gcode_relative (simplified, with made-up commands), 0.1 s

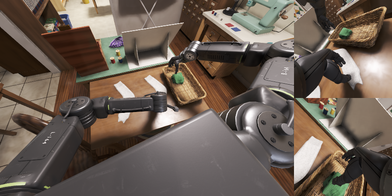R 507 -409 120, -8 3 -100, 100 -2 -8, 64, tips 12 2 105, 18 78 106, 3 80 106, -10 77 102, -23 78 91. L 331 -231 72, -3 -4 -100, -79 61 0, 33, tips 13 -16 105, 17 -62 105, 3 -62 105, -10 -63 102, -24 -65 91. Base. Head -25 59. Camera 114 -31 608, 46 -21 -86, -42 -91 0

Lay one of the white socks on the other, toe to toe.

T1 G91 G1 X5.9 Y10.7 Z-1.1 A0.8 B-0.5 C1.5 S58.7
T1 M100 (ring) 0.0 -2.7 0.0
T1 M100 (little) 0.0 -2.7 0.9
T2 G91 G1 X0.0 Y0.0 Z0.0 A0.0 B0.0 C0.0 S33.6
